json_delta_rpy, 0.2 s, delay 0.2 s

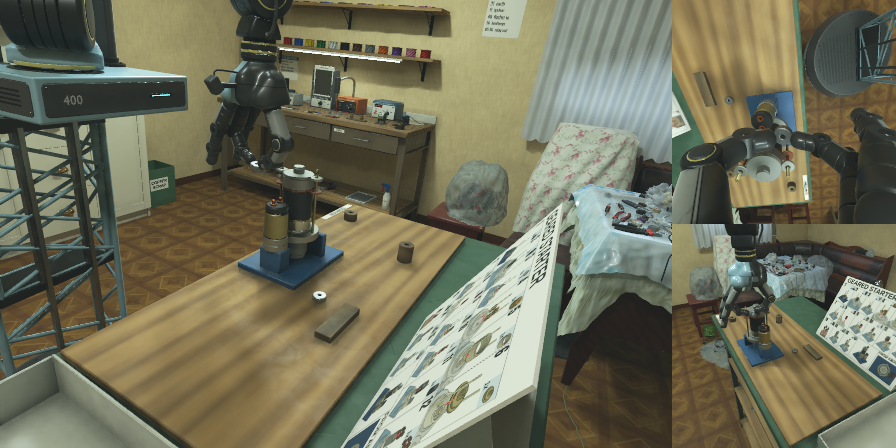R 498 49 227, 1 -1 -100, -96 29 -1, 16, tips 0 -22 158, 30 96 176, 0 18 161, -30 95 176. Base. Camera 913 -564 426, -35 86 -38, 91 41 10

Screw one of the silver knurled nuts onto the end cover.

{"arm": {"position": {"x": 3.0, "y": 19.4, "z": 3.7}, "rotation": {"roll": -0.2, "pitch": -0.4, "yaw": 4.8}, "grip": 0.01}}
